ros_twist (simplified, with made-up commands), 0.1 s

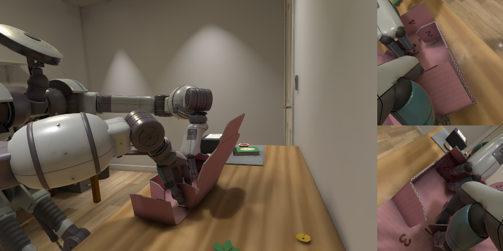R 791 -127 40, 24 -1 -97, 6 100 1, 0, tips 22 48 153, 31 66 154, 6 65 153. L 777 65 59, 2 42 -91, 4 91 42, 18, tips 21 -32 151, 30 -54 152, 6 -86 158. Base. Camera 1034 -727 351, -32 93 -16, 95 32 -6

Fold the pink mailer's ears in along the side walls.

right_twist: {linear: {x: 0.000, y: 0.000, z: 0.000}, angular: {x: 0.00, y: 0.00, z: 0.00}}
right_gripper: {position: 0.000}
right_thumb: {thumb_x: 0.000, thumb_y: 0.000, thumb_z: 0.000}
right_index: {index_x: 0.000, index_y: 0.000, index_z: 0.000}
right_middle: {middle_x: 0.000, middle_y: 0.000, middle_z: 0.000}
left_twist: {linear: {x: 0.000, y: 0.000, z: 0.000}, angular: {x: 0.00, y: 0.00, z: 0.00}}
left_gripper: {position: 0.003}
left_thumb: {thumb_x: 0.000, thumb_y: 0.000, thumb_z: 0.000}
left_index: {index_x: 0.000, index_y: 0.000, index_z: 0.000}
left_middle: {middle_x: 0.000, middle_y: 0.000, middle_z: 0.000}
cmd_vel: {linear: {x: 0.000, y: 0.000}, angular: {z: 0.00}}
